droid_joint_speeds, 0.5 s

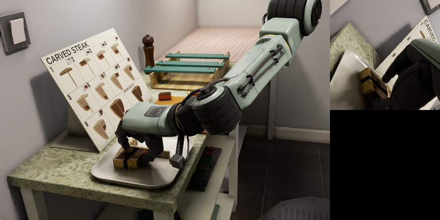R joints -70 37 38 -66 -84 85, 489 492 41, 40 -35 -85, 90 -6 44, 21, tips 19 28 149, 20 84 150, 8 52 80, -13 49 72. Torso joints 697. Camera 156 1116 437, 35 -85 -39, -93 -35 -7

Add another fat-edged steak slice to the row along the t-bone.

[0.04, 0.04, -0.07, -0.01, 0.05, 0.01, 0.76, 0.000, -0.002, 0.000, 0.001, 0.002, 0.000, 0.000, 0.001, 0.010, 0.000, -0.001, 0.008, 0.000]
